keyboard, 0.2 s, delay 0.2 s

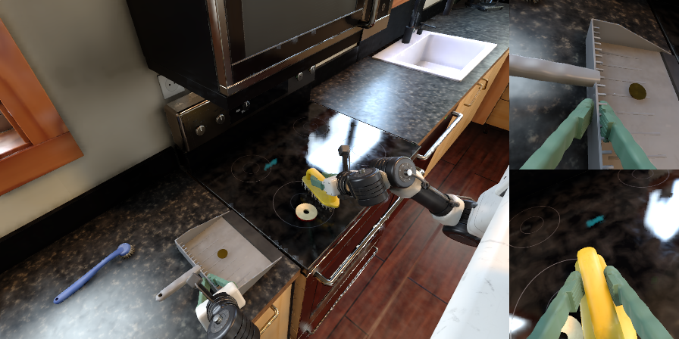R 180 666 652, -28 62 74, 94 0 35, 25. L -158 726 342, -36 63 69, 82 -13 56, 2. Camera 759, -4 68 73, 100 5 0

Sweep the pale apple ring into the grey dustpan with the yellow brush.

R> d1 x25 L> x2
